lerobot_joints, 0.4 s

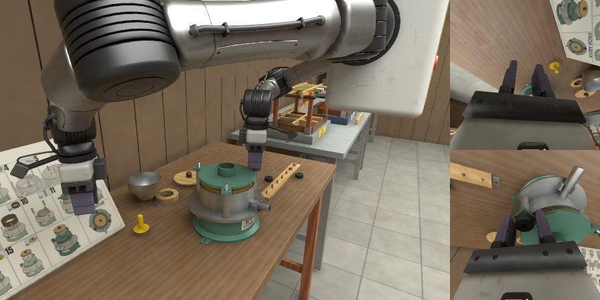R joints 64 9 -99 117 61 -91 83, 290 56 180, 1 0 -100, -45 89 0, 39. L joints 83 71 -109 95 85 -64 71, 466 484 189, 0 0 -100, 73 -69 0, 30. Torso joints 435. Base. Camera -71 789 505, 50 -79 -34, -84 -54 1
{"right_j1.pos": 63.9, "right_j2.pos": 8.5, "right_j3.pos": -98.9, "right_j4.pos": 116.7, "right_j5.pos": 61.0, "right_j6.pos": -90.8, "right_j7.pos": 83.5, "right_grip.pos": 41, "left_j1.pos": 82.9, "left_j2.pos": 71.1, "left_j3.pos": -109.2, "left_j4.pos": 94.5, "left_j5.pos": 85.5, "left_j6.pos": -64.3, "left_j7.pos": 71.4, "left_grip.pos": 31, "t1.pos": 435.3, "forward.pos": 0.0, "left.pos": 0.0, "turn_left.pos": 0.0}

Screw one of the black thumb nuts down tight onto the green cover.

{"right_j1.pos": 70.6, "right_j2.pos": 7.2, "right_j3.pos": -104.8, "right_j4.pos": 116.9, "right_j5.pos": 64.4, "right_j6.pos": -84.1, "right_j7.pos": 34.6, "right_grip.pos": 41, "left_j1.pos": 83.0, "left_j2.pos": 71.2, "left_j3.pos": -109.1, "left_j4.pos": 94.6, "left_j5.pos": 85.5, "left_j6.pos": -64.5, "left_j7.pos": 71.4, "left_grip.pos": 31, "t1.pos": 434.3, "forward.pos": 0.0, "left.pos": 0.0, "turn_left.pos": 0.0}
